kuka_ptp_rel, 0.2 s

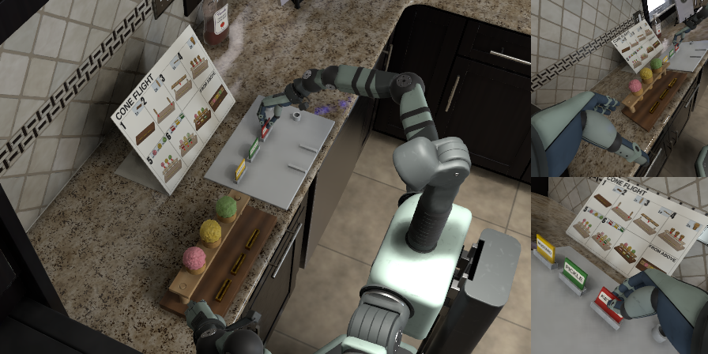R joints 112 62 46 71 16 -31 -60, 600 -382 54, 5 44 -90, 98 16 14, 0, tips 13 34 104, 17 47 105, 3 45 104, -11 42 102. L joints 167 82 56 107 84 -36 -64, 382 330 259, -14 -39 -91, -94 33 0, 81, tips 13 10 103, 18 -89 104, 3 -90 105, -11 -90 102. Torso joints 739. Base. Camera 64 819 1506, 25 -56 -79, -90 -43 2

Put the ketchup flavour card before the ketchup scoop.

R: PTP_REL {A1 1.74, A2 0.14, A3 -0.34, A4 0.45, A5 1.27, A6 -0.22, A7 0.02}
R: SET_thumb({thumb_x 0.4, thumb_y 1.4, thumb_z 0.1})
R: SET_index({index_x -0.1, index_y -1.0, index_z 0.8})
R: SET_middle({middle_x 0.0, middle_y -0.9, middle_z 0.3})
R: SET_ring({ring_x 0.8, ring_y -2.1, ring_z -0.7})
L: PTP_REL {A1 0.03, A2 0.04, A3 0.02, A4 0.02, A5 0.06, A6 0.00, A7 -0.02}
